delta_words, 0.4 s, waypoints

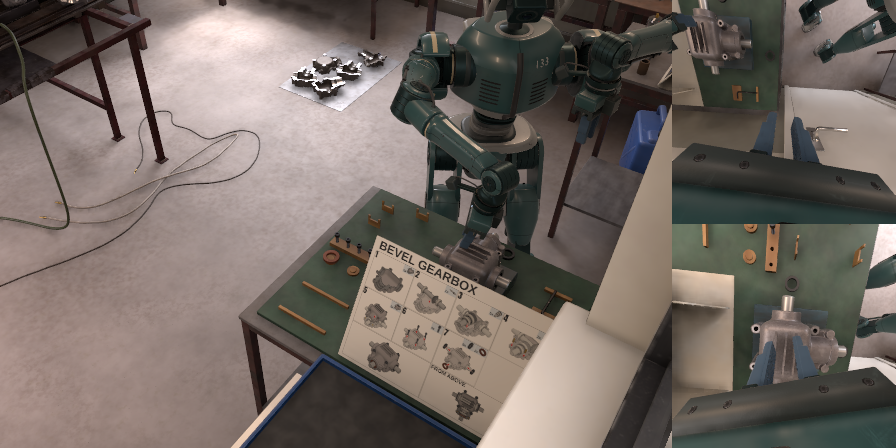R 288 1098 1099, -19 97 15, 30 -8 95, 25. L 544 897 1218, -1 100 0, 71 1 71, 22. Base. Camera 2157, -1 69 72, 100 1 0

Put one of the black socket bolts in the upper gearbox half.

R left 36 away 19 tipaway 5 ccw 32 tipright 6 L right 0 B500500500
